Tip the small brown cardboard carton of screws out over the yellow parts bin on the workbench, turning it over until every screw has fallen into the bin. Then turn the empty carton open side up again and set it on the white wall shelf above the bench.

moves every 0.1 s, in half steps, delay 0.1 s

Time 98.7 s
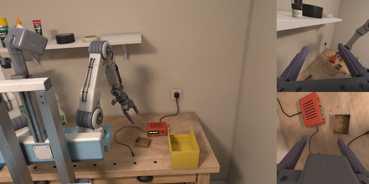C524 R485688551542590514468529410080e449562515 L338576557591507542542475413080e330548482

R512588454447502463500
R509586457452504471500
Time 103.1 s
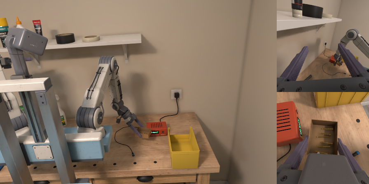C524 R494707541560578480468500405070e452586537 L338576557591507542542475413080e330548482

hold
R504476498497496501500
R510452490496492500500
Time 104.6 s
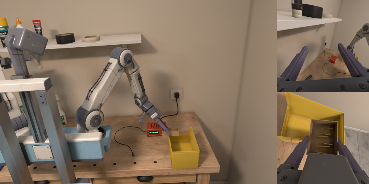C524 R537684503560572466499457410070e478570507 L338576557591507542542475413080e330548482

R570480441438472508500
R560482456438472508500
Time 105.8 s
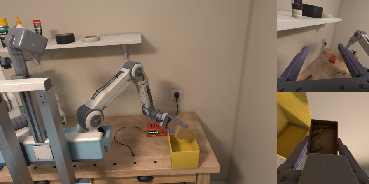C524 R552678497575524439529404499070e488593520 L338576557591507542542475413080e330548482

R504498514454484504500
R504498514454486504500
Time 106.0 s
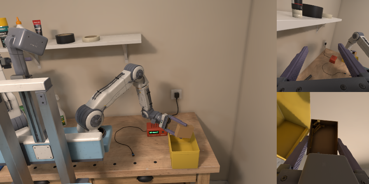C524 R553678498578516439530406514070e488597523 L338576557591507542542475413080e330548482

R503496515457486503500
R503496515457486503500
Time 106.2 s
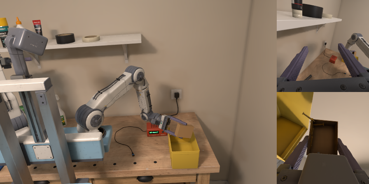C524 R553677499580509441530408527070e489601524 L338576557591507542542475413080e330548482

R503494515457486503500
R503494515455486502500
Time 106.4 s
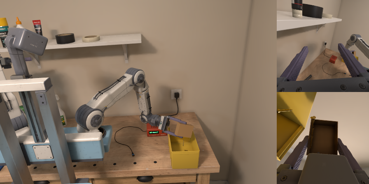C524 R553677501583502444529413539070e489604525 L338576557591507542542475413080e330548482

R502494517455486502500
R502494517457486503500
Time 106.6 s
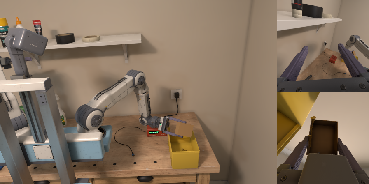C524 R553676502585496447528419551070e490607526 L338576557591507542542475413080e330548482

R500496516457486503500
R501496514457488503500
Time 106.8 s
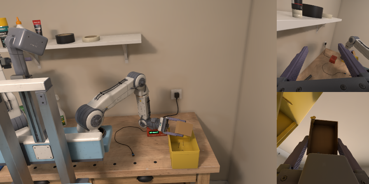C524 R553676503587490451527426562070e490610527 L338576557591507542542475413080e330548482

R500498512462488502500
R501498510471492502500
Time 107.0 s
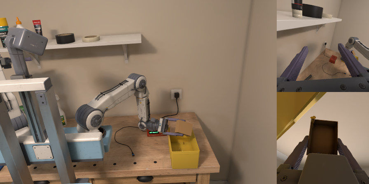C524 R554676505589485456525434571070e491612527 L338576557591507542542475413080e330548482

R499498506483494502500
hold
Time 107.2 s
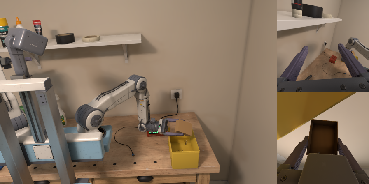C524 R554676505589483459524439576070e491613527 L338576557591507542542475413080e330548482

hold
hold
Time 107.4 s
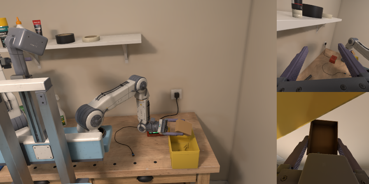C524 R553676505590483459523440577070e491614527 L338576557591507542542475413080e330548482

hold
hold
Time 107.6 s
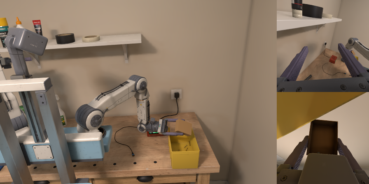C524 R553676505590483459523440577070e491614527 L338576557591507542542475413080e330548482

hold
hold
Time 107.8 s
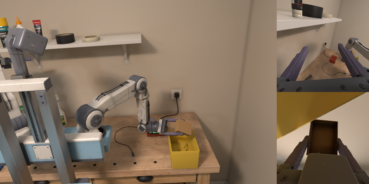C524 R553676505590483459523440577070e491614527 L338576557591507542542475413080e330548482

hold
hold
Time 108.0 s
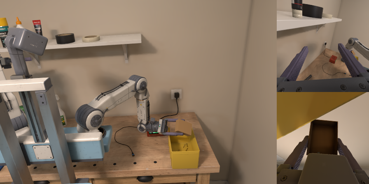C524 R553676505590483459523440577070e491614527 L338576557591507542542475413080e330548482

hold
hold
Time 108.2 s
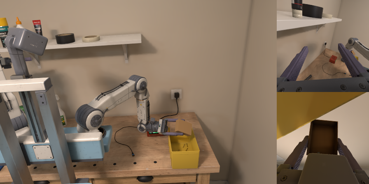C524 R553676505590483459523440577070e491614527 L338576557591507542542475413080e330548482

hold
hold
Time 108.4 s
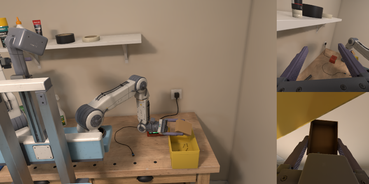C524 R553676505590483459523440577070e491614527 L338576557591507542542475413080e330548482

hold
hold
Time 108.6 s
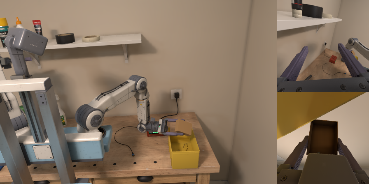C524 R553676505590483459523440577070e491614527 L338576557591507542542475413080e330548482

R499492506508496507500
R497484514517492514500
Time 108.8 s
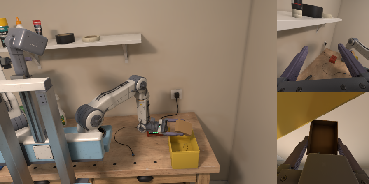C524 R553676505590484460523440576070e491613527 L338576557591507542542475413080e330548482

R493470524531486527500
R488460530540482534500
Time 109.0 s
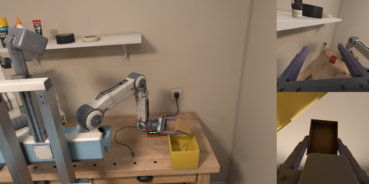C524 R553674507592492462525436573070e489605526 L338576557591507542542475413080e330548482

R483452534548478541500
R478450536553476541500
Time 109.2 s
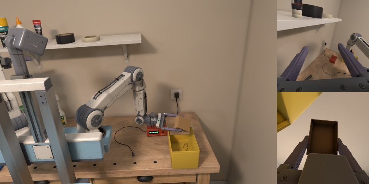C524 R552670510594507468528430565070e485592523 L338576557591507542542475413080e330548482

R475448536553476541500
R471448539553476539500
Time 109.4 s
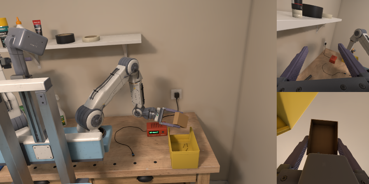C524 R550666513594523477533424556070e479579517 L338576557591507542542475413080e330548482

R466446543553476539500
R463442546553476539500
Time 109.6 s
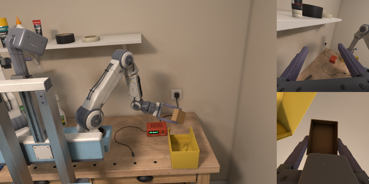C524 R547661517592537488538420547070e473568509 L338576557591507542542475413080e330548482

R456438549553476539500
R450432552553474539500
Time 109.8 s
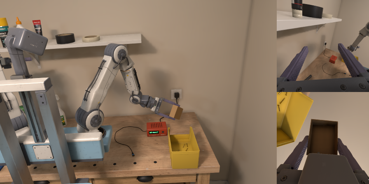C524 R544656520588548500544418537070e466559499 L338576557591507542542475413080e330548482

R443424555554476542500
R438418557553476544500
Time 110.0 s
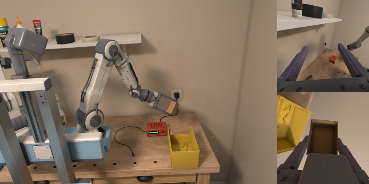C524 R540650525581557515552419528070e457553490 L338576557591507542542475413080e330548482

R434408559551478545500
R428398558547480547500
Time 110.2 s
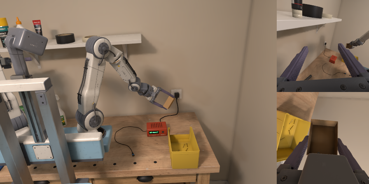C524 R534643530572563529560422519070e449549481 L338576557591507542542475413080e330548482

R422388552542482551500
R418378548538486554500
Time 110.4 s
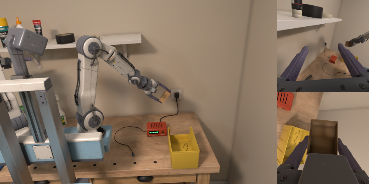C524 R528634535561568541570429513070e441547475 L338576557591507542542475413080e330548482

R414372539531492554500
R413366536527496554500
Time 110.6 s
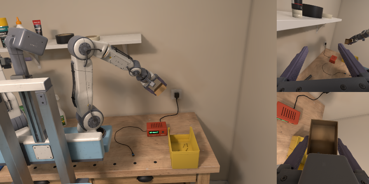C524 R522624538549572549580440509070e434547470 L338576557591507542542475413080e330548482

R411362535522498554500
R412362533519500552500
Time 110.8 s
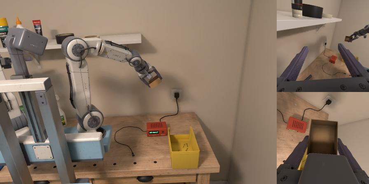C524 R514612541537575555588452505070e430547468 L338576557591507542542475413080e330548482

R412362533515500547500
R412362533512500544500
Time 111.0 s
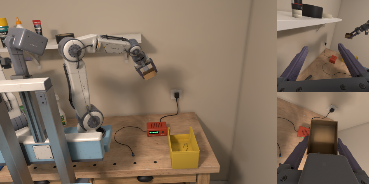C524 R507601543527577558594465503070e428547466 L338576557591507542542475413080e330548482

R410362537510500540500
R409364538507500536500
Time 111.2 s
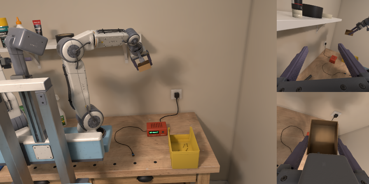C524 R500589546518578560597476502070e428547466 L338576557591507542542475413080e330548482

R408368540506500531500
R406370544506500526500
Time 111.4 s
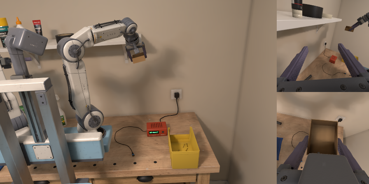C524 R492578549511578561599485501070e429547466 L338576557591507542542475413080e330548482

R404376551506500522500
R404380560505500519500
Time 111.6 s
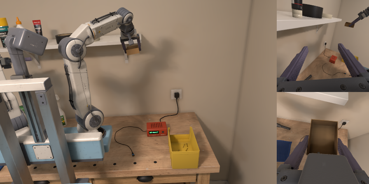C524 R484567553506578562600491501070e431547467 L338576557591507542542475413080e330548482

R403394574506500515500
R405410586505502512500
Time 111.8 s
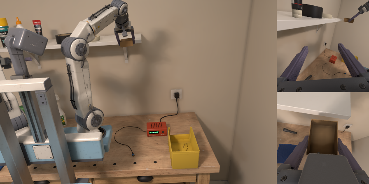C524 R476558558503578563600496501070e434547470 L338576557591507542542475413080e330548482

R413438593504502509500
R426464594502502505500
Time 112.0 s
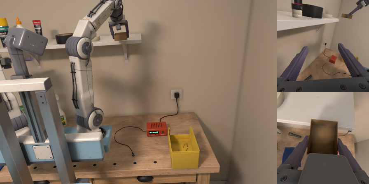C524 R468552566501577563600498500070e437547476 L338576557591507542542475413080e330548482

R445486581500502504500
R459496564
